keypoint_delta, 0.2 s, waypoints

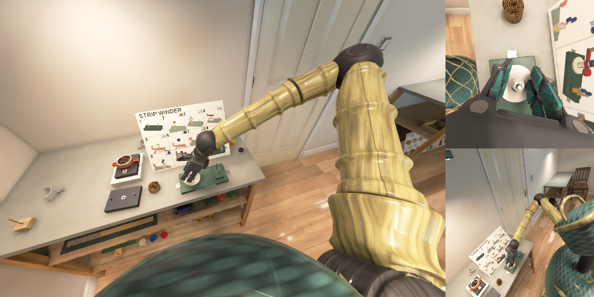R -159 570 399, -46 89 3, 7 0 100, 38. Base. Camera 635, 0 71 70, 100 0 0

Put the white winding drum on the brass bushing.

R500500500499500491500500509
